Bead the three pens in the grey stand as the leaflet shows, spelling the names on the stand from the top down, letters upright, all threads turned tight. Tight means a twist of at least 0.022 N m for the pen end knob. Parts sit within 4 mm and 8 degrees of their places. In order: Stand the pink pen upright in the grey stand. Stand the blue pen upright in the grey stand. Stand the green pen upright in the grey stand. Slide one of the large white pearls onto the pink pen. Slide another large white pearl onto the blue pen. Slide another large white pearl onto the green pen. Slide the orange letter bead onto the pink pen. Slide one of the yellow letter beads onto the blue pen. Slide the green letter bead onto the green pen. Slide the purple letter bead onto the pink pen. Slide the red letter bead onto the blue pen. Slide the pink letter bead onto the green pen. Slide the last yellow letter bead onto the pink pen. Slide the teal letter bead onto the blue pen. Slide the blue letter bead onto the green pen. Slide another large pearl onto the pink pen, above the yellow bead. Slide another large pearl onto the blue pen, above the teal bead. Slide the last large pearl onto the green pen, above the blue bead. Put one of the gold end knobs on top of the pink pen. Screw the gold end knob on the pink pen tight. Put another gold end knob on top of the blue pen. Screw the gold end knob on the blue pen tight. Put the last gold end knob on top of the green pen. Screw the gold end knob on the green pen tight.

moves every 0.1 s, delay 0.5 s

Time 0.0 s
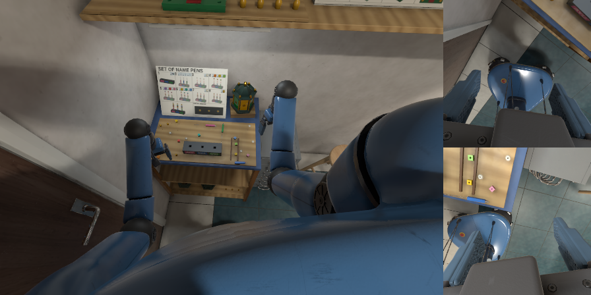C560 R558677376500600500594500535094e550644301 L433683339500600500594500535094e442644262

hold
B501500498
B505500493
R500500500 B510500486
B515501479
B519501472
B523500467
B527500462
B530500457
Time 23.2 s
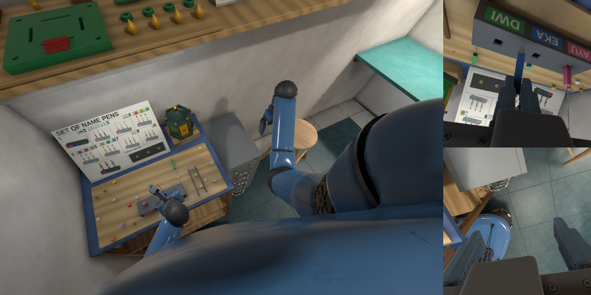C560 R558678376500600500594500535094e550644301 L439702308458573554421501439010e437649205

hold
hold
L499504499
L499507499
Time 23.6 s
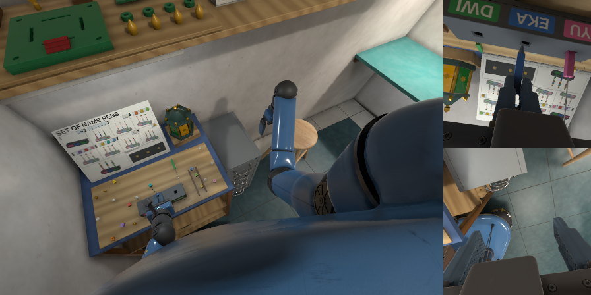C560 R558677377500600500594500535094e550644301 L432703308464559573410500456010e438644191

L499508500
L500507500
L500506500
L500505501
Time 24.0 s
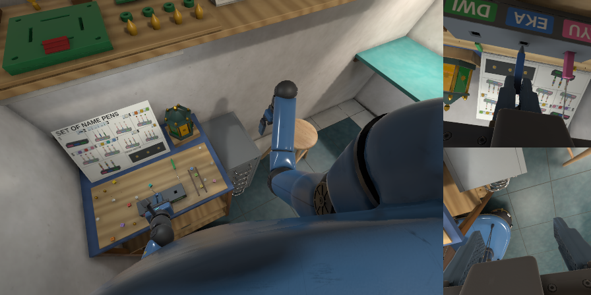C560 R558678376500600500594500535094e550644301 L431704307465558573410501456010e439644190

L499504501
L499505501
hold
hold
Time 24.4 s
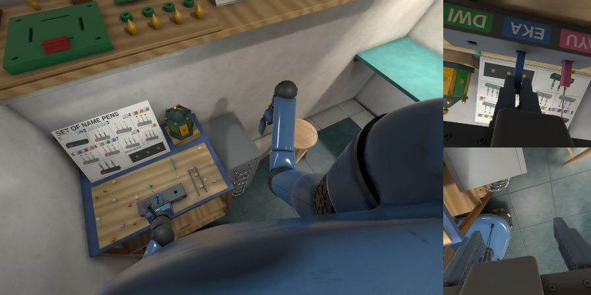C560 R558678376500600500594500535094e550644301 L431707307464558573410500456010e440644191

L499505501499500500500
L499502501
hold
hold
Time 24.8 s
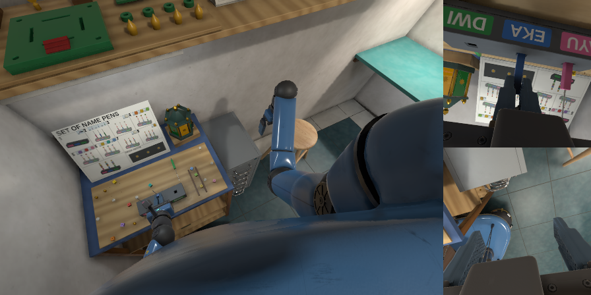C560 R558677377500600500594500535094e550644302 L431708308464557574410501456010e440644192

L500502500
L500506500
L500508500
L500507500500500500518
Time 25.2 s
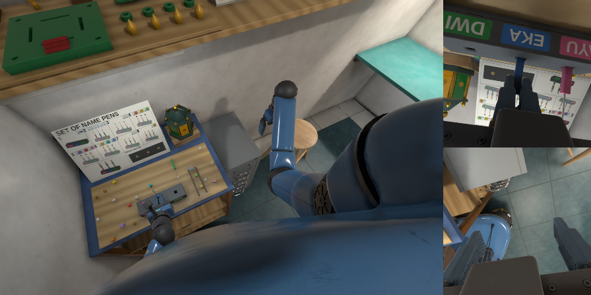C560 R558678376500600500594500535094e550644301 L431709307465558573410500456010e440644191

L500504500
hold
hold
L500499500
